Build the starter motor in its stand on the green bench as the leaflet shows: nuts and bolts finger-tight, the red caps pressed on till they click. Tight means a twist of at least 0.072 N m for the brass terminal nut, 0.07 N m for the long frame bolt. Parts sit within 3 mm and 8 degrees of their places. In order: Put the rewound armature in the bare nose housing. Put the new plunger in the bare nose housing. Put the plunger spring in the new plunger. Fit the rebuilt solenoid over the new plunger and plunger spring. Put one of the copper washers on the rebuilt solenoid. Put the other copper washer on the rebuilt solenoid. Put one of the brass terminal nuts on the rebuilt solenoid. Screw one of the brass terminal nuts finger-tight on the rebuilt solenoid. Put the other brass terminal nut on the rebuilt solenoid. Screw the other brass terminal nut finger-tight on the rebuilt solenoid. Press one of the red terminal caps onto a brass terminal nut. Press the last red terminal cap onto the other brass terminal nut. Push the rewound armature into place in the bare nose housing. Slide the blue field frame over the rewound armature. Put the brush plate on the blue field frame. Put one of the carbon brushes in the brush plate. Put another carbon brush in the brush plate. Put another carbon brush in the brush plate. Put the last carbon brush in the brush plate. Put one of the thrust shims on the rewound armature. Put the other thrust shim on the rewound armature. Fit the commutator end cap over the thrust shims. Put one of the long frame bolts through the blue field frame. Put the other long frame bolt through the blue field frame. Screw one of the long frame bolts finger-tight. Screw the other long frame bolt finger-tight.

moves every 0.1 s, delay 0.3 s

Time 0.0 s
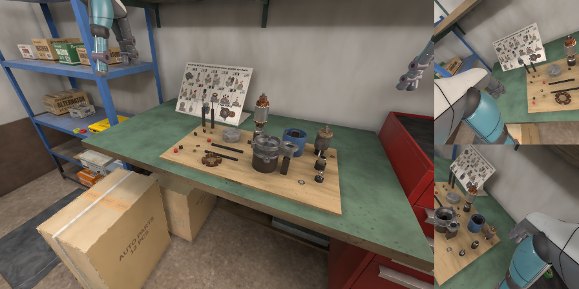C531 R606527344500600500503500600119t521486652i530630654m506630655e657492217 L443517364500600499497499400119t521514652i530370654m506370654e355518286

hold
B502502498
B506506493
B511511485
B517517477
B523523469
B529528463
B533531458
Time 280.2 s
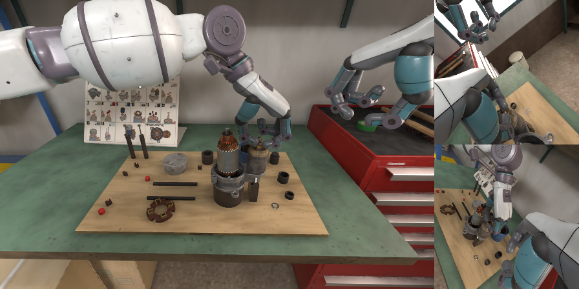C531 R558535326500600500449500586007t524539634i526578636m509554593e659503233 L523561347493600500405493530000t524456633i527428635m509446588e399519318

L501501499499508501500t501493497m500499497
hold
Lt501491496i500506497m500499497
L501501500
L501501500500499501500t501494497i501504498
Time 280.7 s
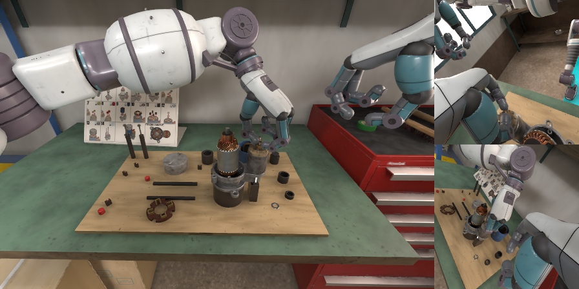C531 R558535326500600500449500586007t524539634i526578636m509554593e659503233 L524561347494600500422495562000t524456633i528428635m509445583e409524323

L501501500500497501500t501499500i501501500m500500501
L500501500501491500500t500501500i501500500
L500501500502477500500t500501500i500499500e479489491
L498500501503464500500t500501500i500498500
L498499500503456500500t500502500i499498500e464473480
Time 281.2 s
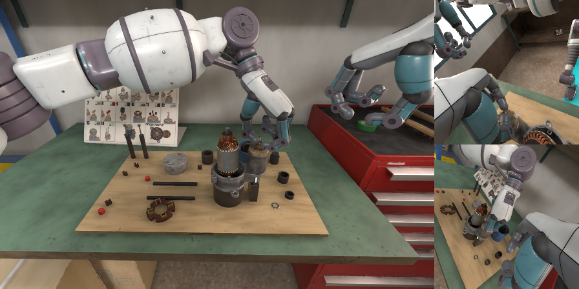C531 R558535326500600500449500586007t524539634i526578636m509554593e659503233 L524561347493600500419494558000t524457633i528429635m509445582e408524322

L498499499503455499500i499498500
L499498499504456499500t500501500i499498500m500501503e475462478
L499499500504458499500m500501505
L499498500504459499500m500501505e491456479
L499499500504460498500m500500505
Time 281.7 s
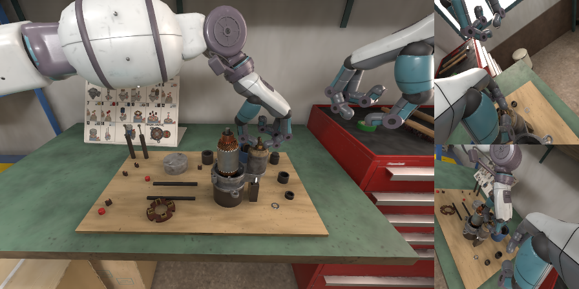C531 R559535327500600500449500586007t524539634i526578636m509554593e660503233 L523562347491600499401491492003t524459633i527426635m509445583e394511314

L500499500503472499500m500500505
L500499500502487499500
hold
Lm500500502
L500500500
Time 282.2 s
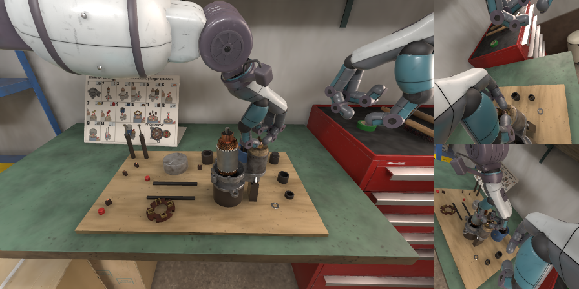C531 R558535326500600500449500586007t524539634i526578636m509554593e659503233 L522561347493600499419494442003t524459633i527425635m509446591e392495307

hold
L501500499500501500500t500497500i500502501
L500500500500502500500t500495500i500504501
L500500500499508500500t500495500i500505500e499505502
L500500500498522501500t500496500i501505500
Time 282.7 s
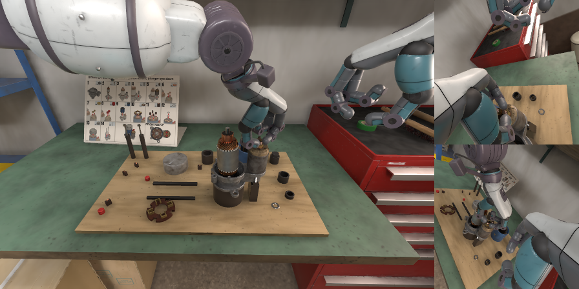C531 R558535326500600500449500586007t524539634i526578636m509554593e659503233 L522561347493600500419494442003t524459633i527425635m509446593e392495307

L501501500498534501500t500501500i500502499
L501502501497540500500t501498498i501504497m500500499
L501502501496541500500t501494496i501507496m500500496e511539519
L501502500496543500500t501492495i502508495
L501502499496545500500i502508496m500500496e528532521
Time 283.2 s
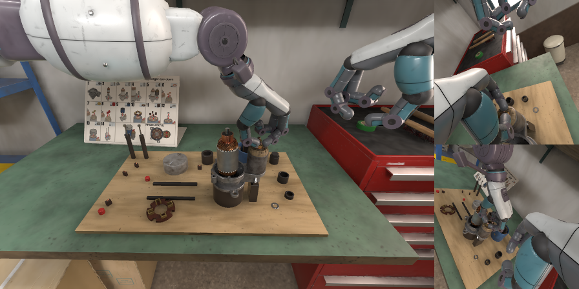C531 R558535326500600500449500586007t524539634i526578636m509554593e659503233 L523561347492600501402493479000t524456634i527428636m509446593e392507312

L502502499496546501500t500491496i501509496m500500496
L502502499496543501500i501509496m500500496
L502502499497528501500m500500496
hold
Lm500500496
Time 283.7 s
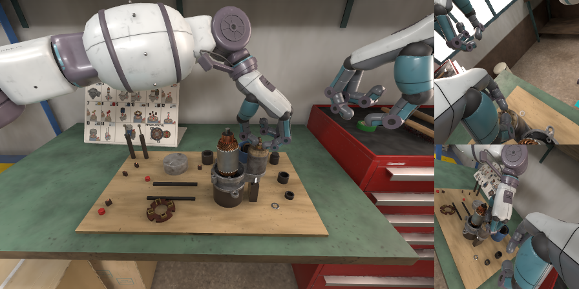C531 R558535327500600500449500586007t524539634i526578636m509554593e659503233 L524561347494600500416495553000t525456633i527428636m509446586e405523321

hold
L500502500500500501500m500500497
Lt500494497i501506497m500499498
L500502499500499501500t500498499i501502499m500500501
L500501499500495501500t500501500i500499500e495494497
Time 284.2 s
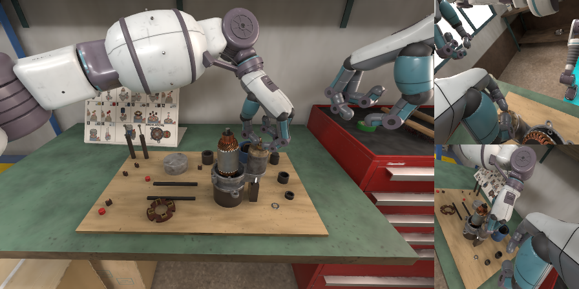C531 R558535327500600500449500586007t524539634i526578636m509554593e659503233 L524561347493600500421495562000t525456633i527428636m509446581e409524323

L499501500501481500500
L499501501502467500500t500501500i499498500e470483486
L498500500503458500500t500501500
L498499500504455500500t500502500i499497500e468469479
L498499500504456499500t501502500i500498500
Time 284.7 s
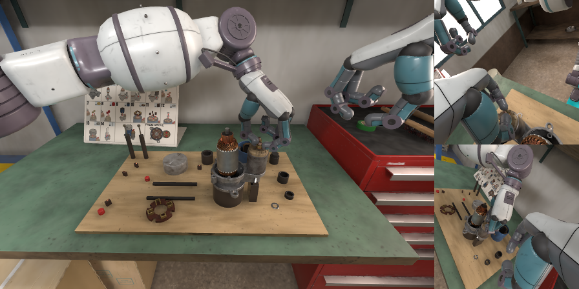C531 R559535326500600500449500586007t524539634i526578636m509554593e659503232 L523561347492600499409493541001t525458633i527427636m509446582e402520320

L498499500504457499500t500501500e480458477
L499499499504459499500i500499500m500500505
L499498499504460499500m500500507
L499499500504468498500m500500506e502466485
L500499500503483499500m500500504
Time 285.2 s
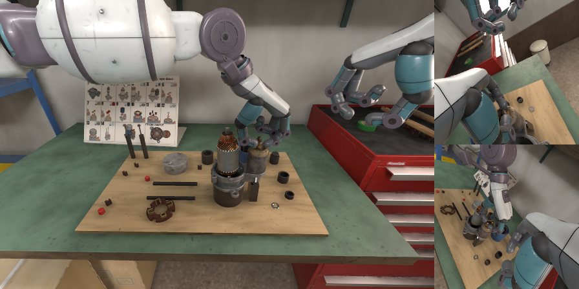C531 R559535327500600500449500586007t524539634i526578636m509554593e659503233 L523561347492600499406492467004t525460633i527425635m509446583e392502310

Lm500500503
Lt499500500m500500503
hold
Lm500500502
Lt500498500i500502500
